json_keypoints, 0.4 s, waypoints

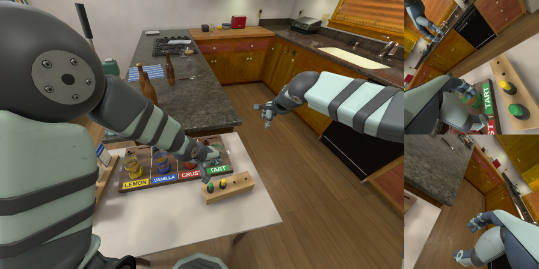R 637 -132 251, 0 0 -100, 100 1 0, 46, tips 12 10 104, 20 68 106, 6 68 106, -9 34 55. L 438 55 158, -1 1 -100, -83 56 1, 40, tips 13 -13 104, 19 -65 105, 6 -66 105, -8 -34 55. Base. Camera 134 18 641, 68 16 -71, 22 -98 0
{"right": {"points": [637.3, -132.1, 370.7, 604.3, -131.8, 250.7, 670.1, -131.3, 250.6], "thumb": [12.3, 10.0, 104.3], "index": [20.0, 68.2, 105.6], "middle": [5.8, 68.4, 105.8], "ring": [-8.6, 33.7, 55.3]}, "left": {"points": [438.7, 54.3, 277.9, 413.1, 72.4, 158.2, 463.0, 38.6, 157.7], "thumb": [12.6, -12.8, 104.0], "index": [19.4, -65.4, 105.0], "middle": [5.8, -65.9, 104.8], "ring": [-8.1, -34.0, 55.3]}, "base": [0.0, 0.0, 0.000]}

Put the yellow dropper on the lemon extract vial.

{"right": {"points": [636.9, -133.6, 370.6, 604.0, -133.3, 250.6, 669.8, -132.9, 250.6], "thumb": [12.2, 10.0, 104.4], "index": [20.0, 68.9, 105.6], "middle": [5.7, 68.3, 105.8], "ring": [-8.6, 33.8, 55.1]}, "left": {"points": [419.8, -4.3, 256.7, 391.0, 4.4, 136.7, 448.8, -12.6, 136.7], "thumb": [12.4, -12.5, 104.0], "index": [19.4, -65.6, 105.0], "middle": [5.8, -66.0, 104.7], "ring": [-8.2, -34.0, 55.4]}, "base": [-0.1, -0.1, 0.000]}
